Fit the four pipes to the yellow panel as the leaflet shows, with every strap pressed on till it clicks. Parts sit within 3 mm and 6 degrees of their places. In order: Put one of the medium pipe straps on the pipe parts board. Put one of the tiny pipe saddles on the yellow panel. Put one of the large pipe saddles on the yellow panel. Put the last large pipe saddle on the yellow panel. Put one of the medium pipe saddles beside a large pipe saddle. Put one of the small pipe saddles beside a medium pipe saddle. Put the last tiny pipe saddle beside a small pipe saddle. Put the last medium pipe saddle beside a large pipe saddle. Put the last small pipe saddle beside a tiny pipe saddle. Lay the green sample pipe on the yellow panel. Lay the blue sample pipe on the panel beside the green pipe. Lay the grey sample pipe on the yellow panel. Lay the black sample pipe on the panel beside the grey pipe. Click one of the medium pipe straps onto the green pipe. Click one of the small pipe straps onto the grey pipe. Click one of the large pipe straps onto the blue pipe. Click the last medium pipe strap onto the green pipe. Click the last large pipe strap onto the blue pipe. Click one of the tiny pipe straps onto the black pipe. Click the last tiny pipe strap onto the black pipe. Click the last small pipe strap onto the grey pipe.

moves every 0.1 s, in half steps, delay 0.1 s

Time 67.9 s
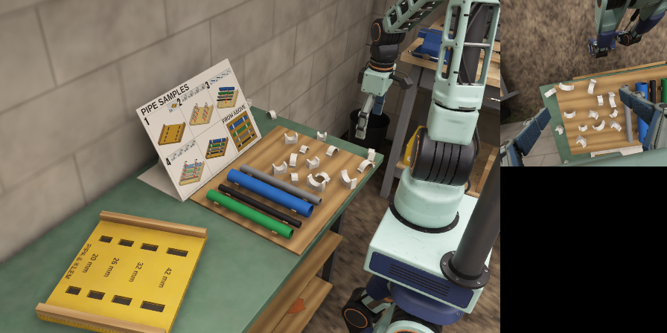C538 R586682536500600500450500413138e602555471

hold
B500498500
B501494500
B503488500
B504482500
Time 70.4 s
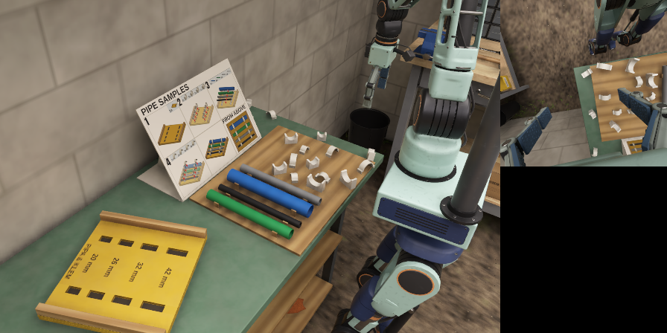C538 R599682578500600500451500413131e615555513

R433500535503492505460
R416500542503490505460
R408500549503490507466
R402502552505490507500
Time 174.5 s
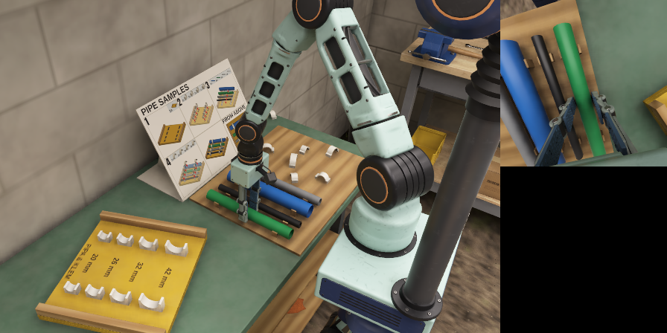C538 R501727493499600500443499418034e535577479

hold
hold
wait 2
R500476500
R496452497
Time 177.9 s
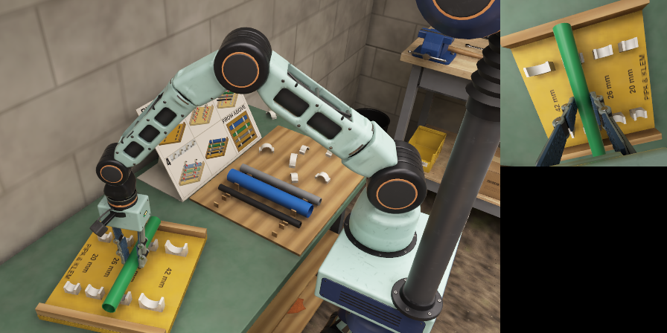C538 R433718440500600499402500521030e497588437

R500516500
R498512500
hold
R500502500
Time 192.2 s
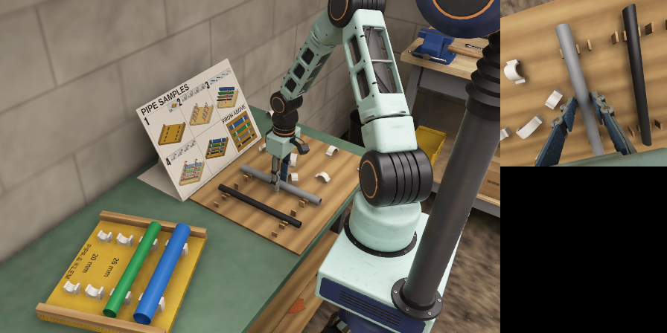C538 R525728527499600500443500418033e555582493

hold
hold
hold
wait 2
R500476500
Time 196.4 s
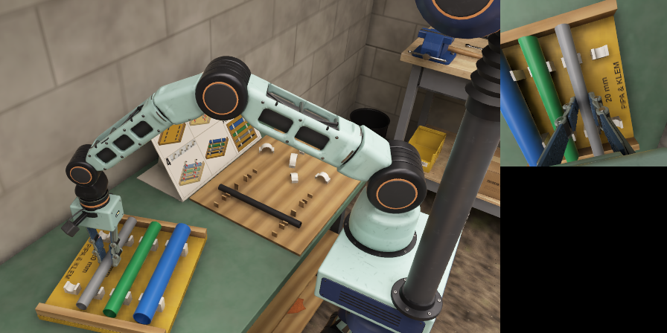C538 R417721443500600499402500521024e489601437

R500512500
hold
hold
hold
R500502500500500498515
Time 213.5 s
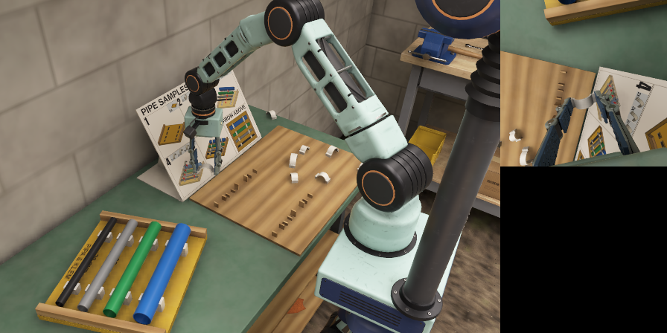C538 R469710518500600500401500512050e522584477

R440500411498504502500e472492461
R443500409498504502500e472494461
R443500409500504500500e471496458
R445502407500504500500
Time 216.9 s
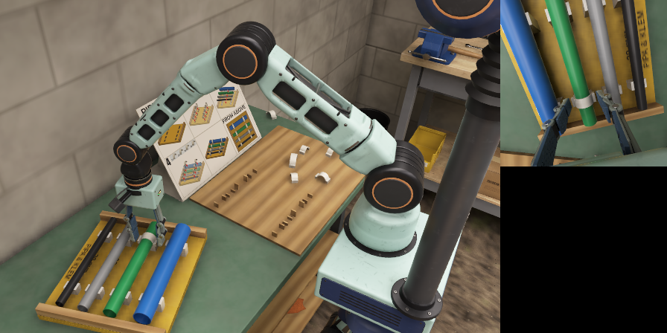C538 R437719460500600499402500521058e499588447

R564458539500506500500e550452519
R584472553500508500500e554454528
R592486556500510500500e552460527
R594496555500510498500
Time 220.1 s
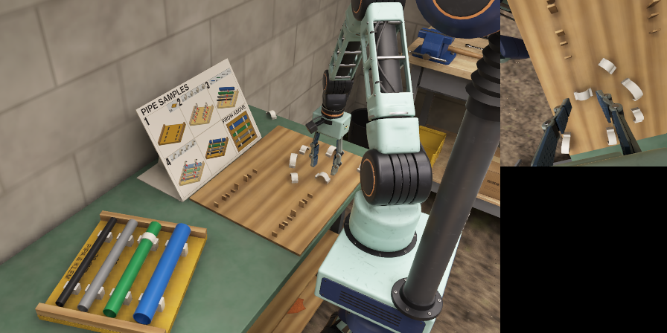C538 R559719537500600500419500558058e564576489

R500536500
R500528500
R500520500
R500510500
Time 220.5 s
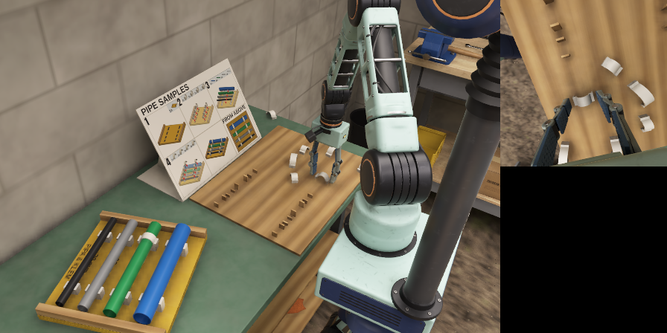C538 R559727537500600500419500558058e563581493

hold
hold
R500500500500500500477
hold
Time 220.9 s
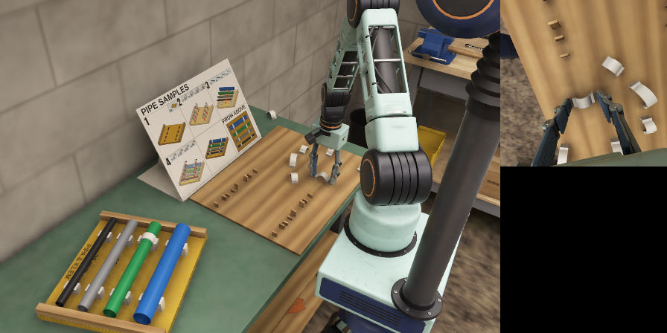C538 R559728537500600500419500558058e563582494

hold
hold
hold
hold
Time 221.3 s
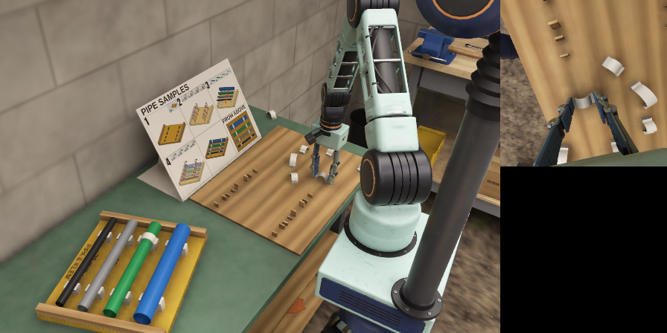C538 R559728537500600500419500558044e563582494

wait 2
R498476500
R492450499
R471434491500498500500e493458458
R444434482500496500500
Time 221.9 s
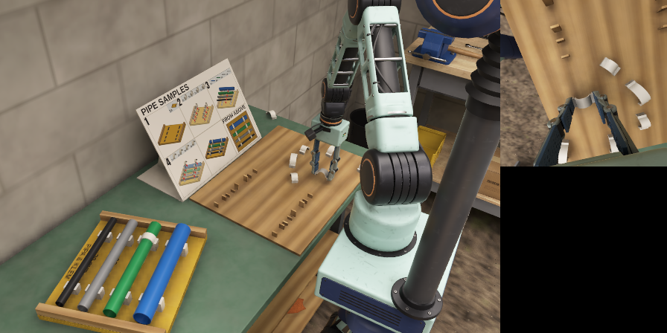C538 R558723537499600500419499558044e563578491

R419448474498494500500
R402468467498492500500
R396486466500492500500
R395496464500492500500
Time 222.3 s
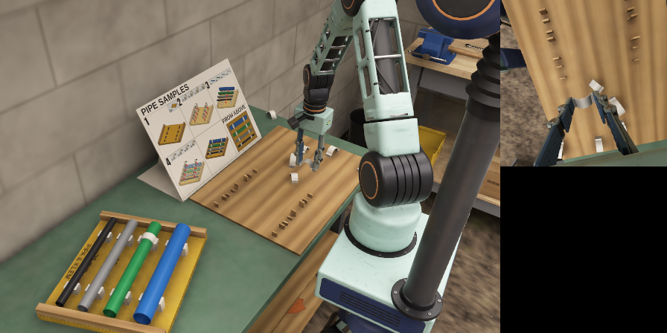C538 R542712531500600500416500554044e556571481

R393498461500492500500
R395500460500492502500
R394500457500492502500
R396500458500492502500
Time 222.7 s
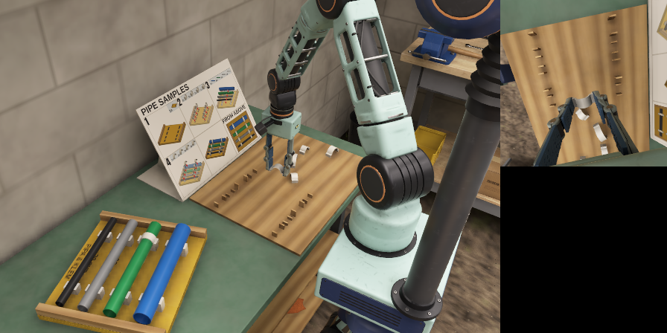C538 R520711523500600500413500549044e544570476

R398500456500490502500
R398500454498490500500
R399500452500492500500e454512482
R401502450500492502500
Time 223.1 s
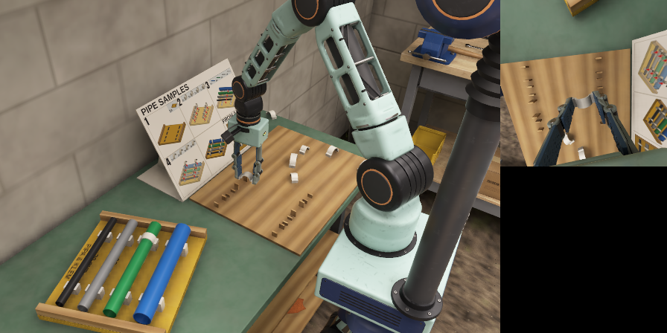C538 R497711512500600500410500543044e532572471

R403500449500492502500
R401500448500492502500
R400500446500490502500
R402500445500490500500
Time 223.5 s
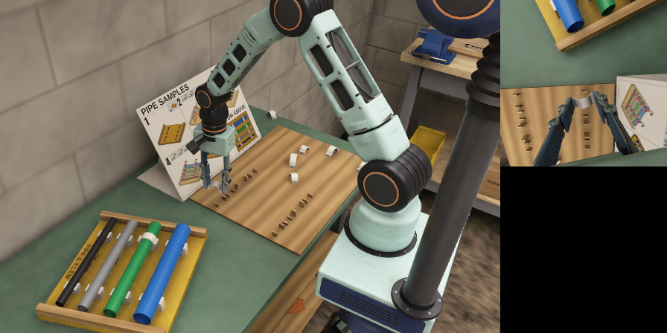C538 R476711501500600499407500538044e522575466

R404500443500492500500
R403500441500492502500
R405500441500492502500
R407500439500492502500
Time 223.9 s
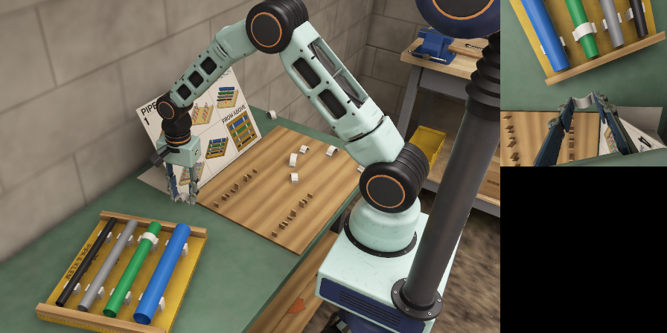C538 R455711488500600499405500531044e511580459

R408502435500492502500
R408504435502490502500
R413510438502492502500
R424516444500494502500
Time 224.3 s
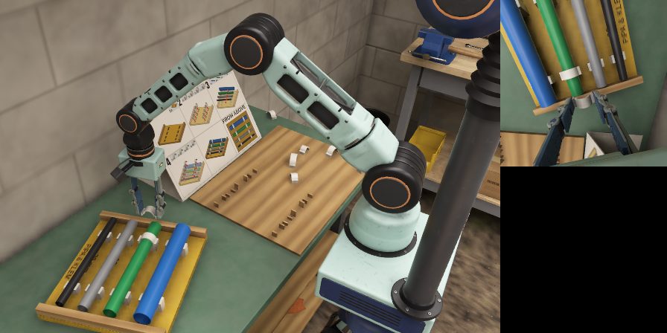C538 R435711474500600499403500525044e501588452

R444526458500494500500e468546488
R464530474
R482520487500498502500
hold
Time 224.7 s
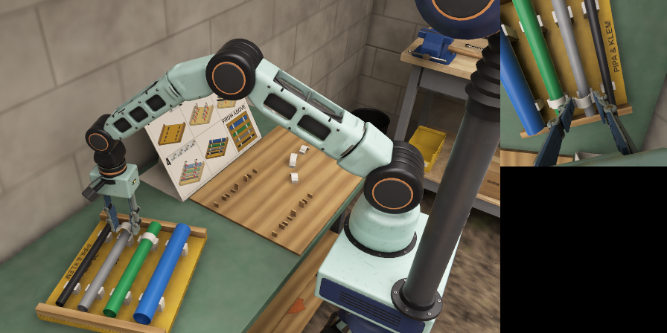C538 R422716464501600500402501522044e493598448

R500500500
hold
hold
R500508500
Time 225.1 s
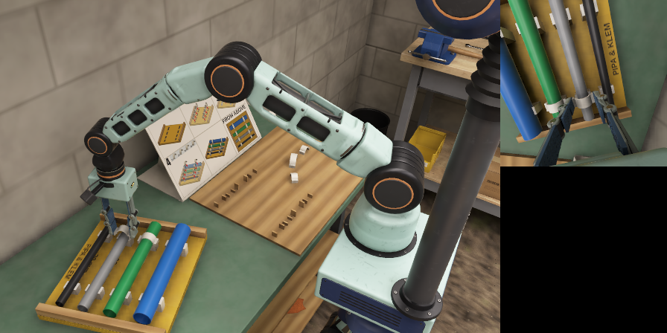C538 R421717463500600499402500521044e493599448

R500514502
R500516502
R500514500
R500516500
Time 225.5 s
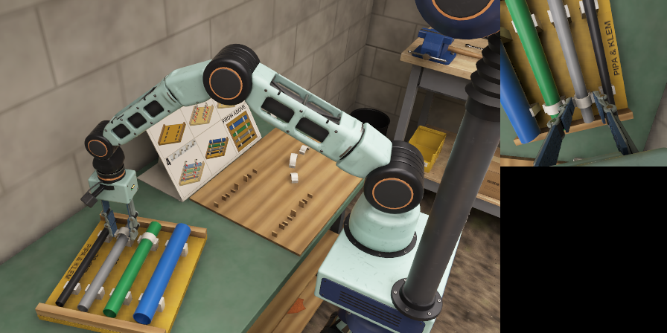C538 R421720464500600499402500521044e492600448

R500518500
hold
R500508500
hold
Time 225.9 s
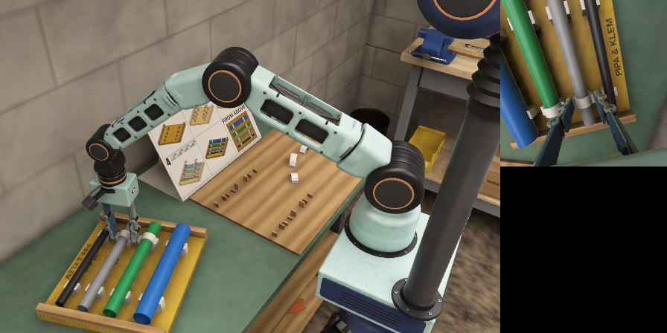C538 R421722464500600499402500521044e492601448

hold
R500504500
R500500500500500500515
R500500500500500500506
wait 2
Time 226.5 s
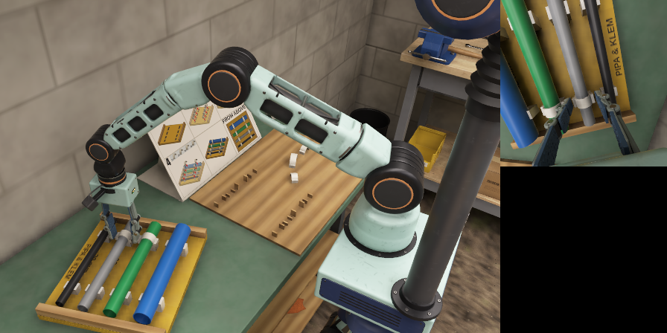C538 R421722464500600499402500521050e492601448

R500496502
R500476502
R508456503
R538452517500496500500
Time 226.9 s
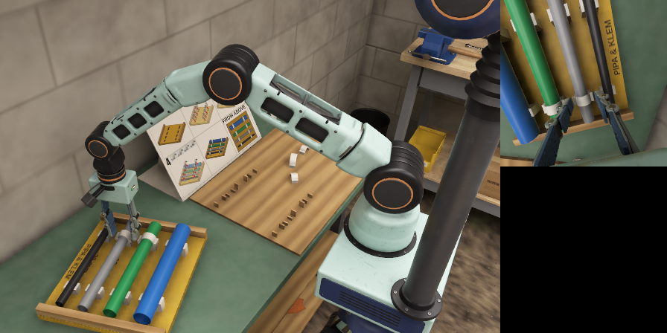C538 R421718464500600499402500521050e492600448

R570460532500490500525
R590474544498488500500
R599486548498486498500
R601496548500486498500
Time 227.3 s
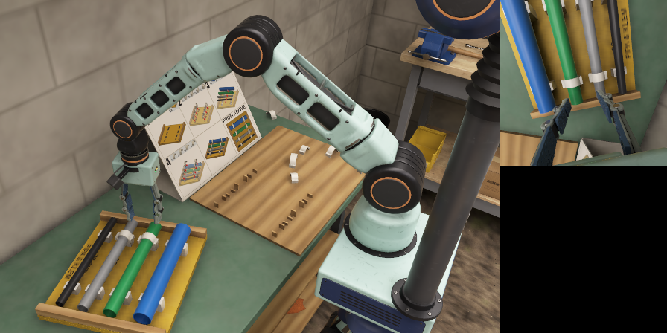C538 R437711472499600499401499514066e501587451

R599498548500486498500
R601500550500488498500
R601500550498488498500
R601500548498486498500
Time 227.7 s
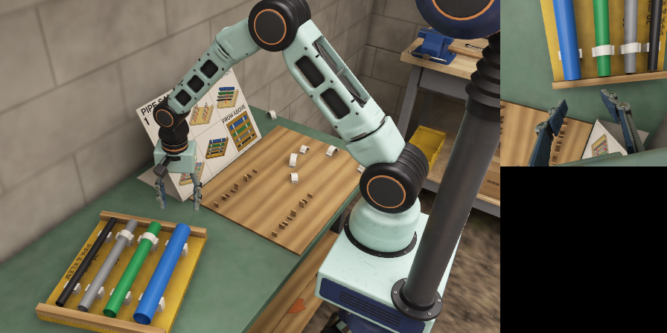C538 R459711483499600500400499504075e513578458

R601500548500486498500e557474534
R601500548500486498500
R601500550500488498500
R601500550500488498500
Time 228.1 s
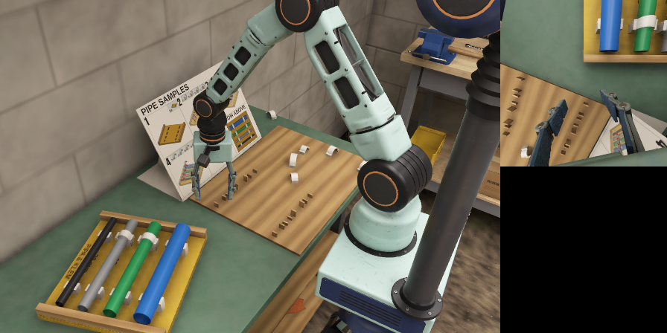C538 R480710494499600500400499493075e526572465

R601500548500486498500
R601500548500486500500
R603500548500486500500
R599500550500486498500
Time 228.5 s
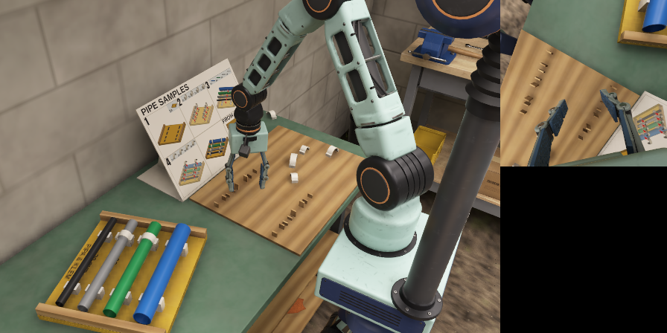C538 R502711505499600500402499483075e538568470

R601500550500488498500
R601500548500488498500
R601500548500486498500
R599500548500486498500
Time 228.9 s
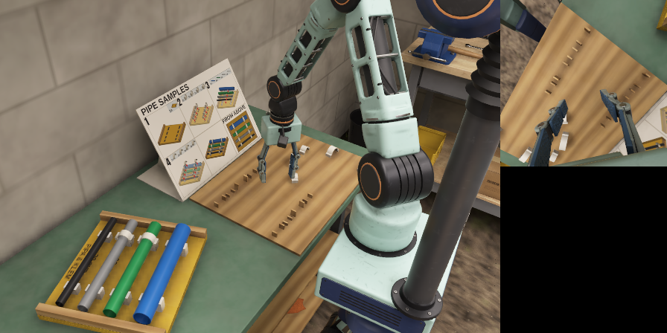C538 R524710516499600500404499473075e551567475

R601502548500488500500
R601502548500488500500
R603500548500486498500e566510517
R601498550500486498500
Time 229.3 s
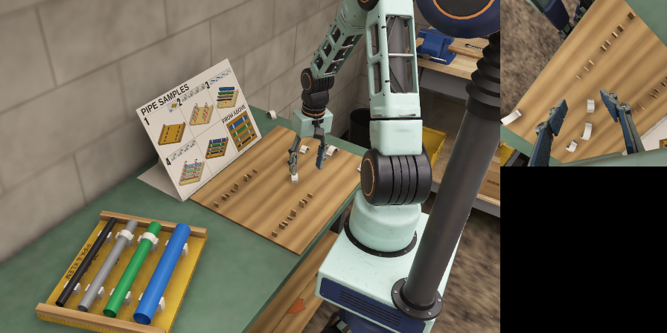C538 R546711527499600500407499463075e565568480

R601500548500486498500
R601500548500486500500
R601500550500486500500
R601502550502488498500
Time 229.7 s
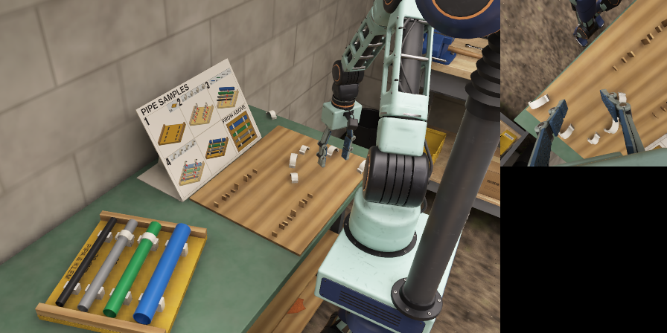C538 R568710538499600500412499453075e579572483

R597506547502488498500
R594512545500488498500
R586522541500488500500
R560530529500492500500
